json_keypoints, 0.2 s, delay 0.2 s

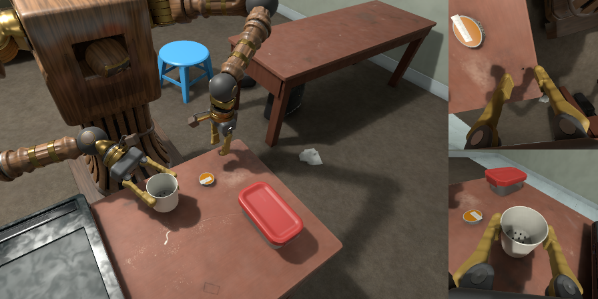R 511 -20 80, 81 47 -34, 50 -87 0, 73. L 433 209 45, 0 0 -100, -100 0 0, 40. Camera 930 -143 660, -56 41 -72, 56 83 5
{"right": {"points": [413.3, -76.8, 120.8, 487.8, 19.9, 80.1, 534.2, -60.8, 79.8]}, "left": {"points": [433.1, 209.1, 165.1, 403.3, 209.3, 45.1, 462.9, 209.0, 45.1]}}

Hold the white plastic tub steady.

{"right": {"points": [371.2, -48.3, 121.2, 446.3, 45.7, 80.3, 489.2, -25.7, 80.0]}, "left": {"points": [433.0, 209.1, 164.5, 405.3, 215.4, 44.5, 460.4, 202.8, 44.4]}}
